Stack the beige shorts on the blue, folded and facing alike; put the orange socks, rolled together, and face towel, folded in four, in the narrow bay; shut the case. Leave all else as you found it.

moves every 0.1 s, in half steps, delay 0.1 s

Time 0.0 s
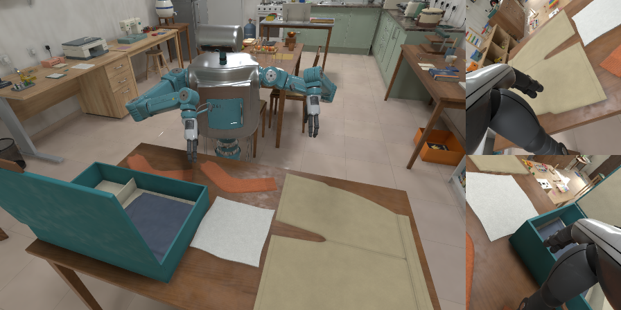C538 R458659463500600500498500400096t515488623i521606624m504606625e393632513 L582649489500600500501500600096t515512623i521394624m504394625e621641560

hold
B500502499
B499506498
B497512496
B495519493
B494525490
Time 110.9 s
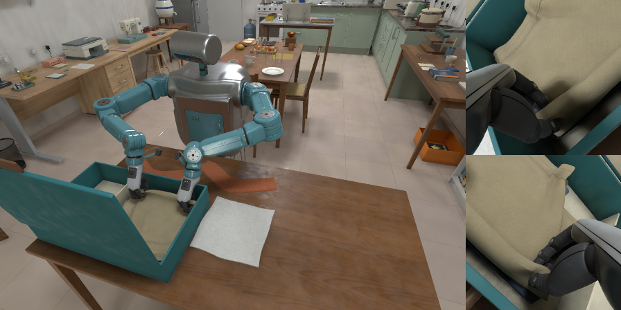C538 R405688436506597525476526407010t515534624i521559625m504559625e362629503 L455688418511597523540474588013t515468624i521439625m504439625e530619444

R501494499t500497500i500502500m500502500 Lt500503500i500498500m500498500
R499494499t499494500i500507500m500507500 L499494499t502505500i500493500m500493500
Rt499495500i500506500m500506500 Li500495500
R500496500 L499494501
R500494500t500498500 L500494500
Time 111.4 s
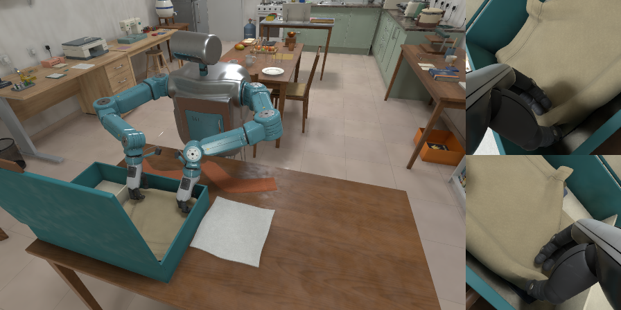C538 R405687436506597525476526407029t515525624i521569625m504569625e362628503 L455687418511597523540474588031t515476624i521430625m504430625e530618444

R500492500m500501500e499490501 L500494500
R500492500t500499500i500502500m500502500e499490501 L500494500501500499500t500502500i500499500m500498500
R500490500501500499500e500492500 L500490500
R501486501t500497500i500503500m500503500e499492501 L501484501t500503500i500498500m500498500
R501480501t500498500m500502500 L501478501i500498500
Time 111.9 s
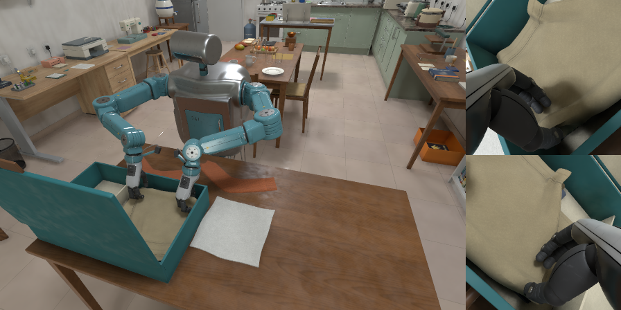C538 R405685436506597525476526407035t515522624i521572625m504572625e362627503 L455685418511596524540474588035t515478624i521428625m504428625e529617444

R501474501t500497500i500502500m500503500 L501474504t500502500i500497500m500498500
R500470503 L501472504m500498500
R501468504t500497500i500502500m500502500 L501470504t500503500i500497500m500497500
R503468506496500501500t500497500i500503500m500502500 L501466504497500503500m500497500
R502466509493500501500m500502500 L501464507494500503500t500503500i500498500e513476505
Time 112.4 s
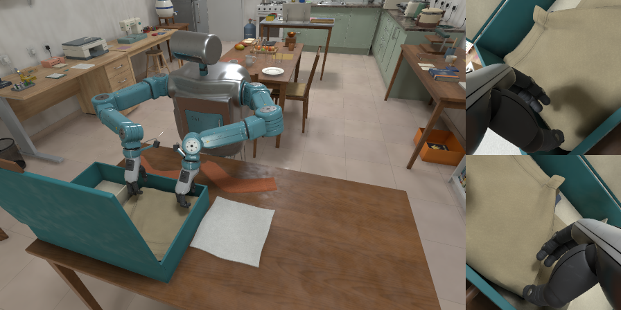C538 R406678436507596526476526407042t515519624i521575625m504576625e361623504 L455678419511596524540474588041t515481624i521425625m504425625e531614445

R502462509491500502500t500497500i500503500m500503500 L504462510493500504500t500503500i500497500m500497500e513474505
R504458510491500502500 L504460510493500504500e517474506
R505454512493500501500t501496500i500503500m500503500 L505456512493500504500t500504500i500496500m500497500
R505452514493500501500t501498500 L504452513493500504500t500502500i500498500
R503450516493500501500t500496500i500504500m500504500 L505450514493500501500t500504500i500496500m500496500
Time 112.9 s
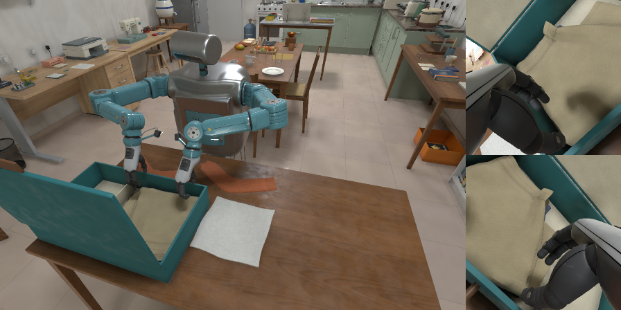C538 R407667438505598518475519405050t515515624i521579625m504579625e359619506 L456668421508598518541481589050t515485624i521421625m504421625e534608446

R504452513494500503500 L505452514493500501500m500497500
R502470509496500501500 L502468509
R501490504e500486503
Re500494500
hold
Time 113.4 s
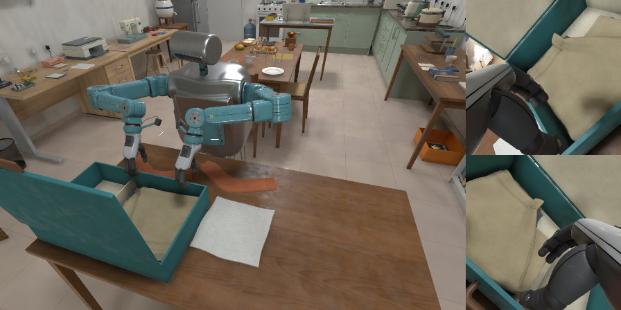C538 R407658441504599514475514404057t515511624i521583625m504583625e358614508 L457658424506599513541486590057t515489624i522417625m504417625e537604448

hold
B497500500
R500500500 B487499500
B473497500
B460496500
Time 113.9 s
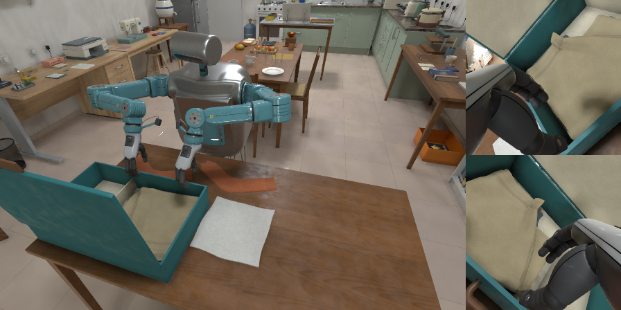C538 R408659442504599514475515404057t515511624i521583625m504583625e358614510 L457659425507599513541485590057t515489624i522417625m504417625e537604450

B450495500
B443494500
B440493500
B441493500
B446494501
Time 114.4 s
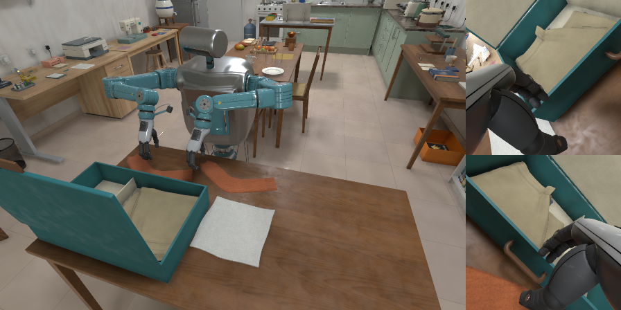C538 R414658470504599514475514404057t515511624i521583625m504583625e365614537 L464658453507599513541485590057t515489624i522417625m504417625e544604477

B454495501
B465497500
B478498500
B491499500
hold
